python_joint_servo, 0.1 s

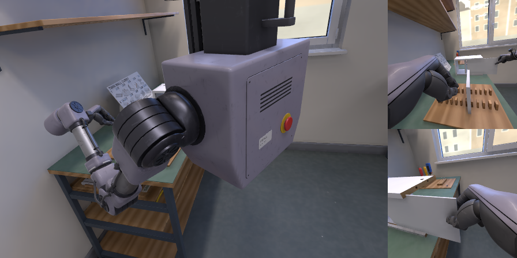R joints 6 40 95 4 -48 92, 587 -544 933, 68 20 -71, 42 -90 15, 0, tips 15 38 124, 21 52 126, 5 51 124, -12 42 57, -28 39 52. L joints 34 6 106 62 -88 -1, 583 97 1057, -2 -66 -75, -76 50 -42, 0, tips 14 -39 123, 20 -48 125, 5 -50 124, -11 -51 122, -37 -88 109. Torso joints 417. Base. Camera -274 383 1417, 67 -57 -47, -69 -72 -11
right.servo_j([0.103, 0.690, 1.666, 0.077, -0.831, 1.610])
right.gripper.move(0.000)
right.move_thumb(0.015, 0.038, 0.124)
right.move_index(0.021, 0.052, 0.126)
right.move_middle(0.005, 0.051, 0.124)
right.move_ring(-0.012, 0.042, 0.057)
right.move_little(-0.028, 0.039, 0.052)
left.servo_j([0.587, 0.101, 1.847, 1.075, -1.528, -0.018])
left.gripper.move(0.000)
left.move_thumb(0.014, -0.039, 0.123)
left.move_index(0.020, -0.048, 0.125)
left.move_middle(0.005, -0.050, 0.124)
left.move_ring(-0.011, -0.051, 0.122)
left.move_little(-0.037, -0.088, 0.109)
torso.move(0.417)
base.move(0.000, 0.000, 0.000)

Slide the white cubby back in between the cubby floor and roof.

right.servo_j([0.176, 0.619, 1.622, 0.051, -0.848, 1.546])
right.move_thumb(0.016, 0.048, 0.121)
right.move_index(0.020, 0.044, 0.123)
right.move_middle(0.005, 0.048, 0.123)
right.move_ring(-0.012, 0.043, 0.056)
right.move_little(-0.027, 0.039, 0.051)
left.servo_j([0.588, 0.102, 1.847, 1.076, -1.529, -0.018])
left.move_thumb(0.015, -0.042, 0.122)
left.move_index(0.020, -0.051, 0.125)
left.move_middle(0.005, -0.049, 0.125)
left.move_ring(-0.012, -0.051, 0.122)
base.move(0.000, 0.000, 0.001)
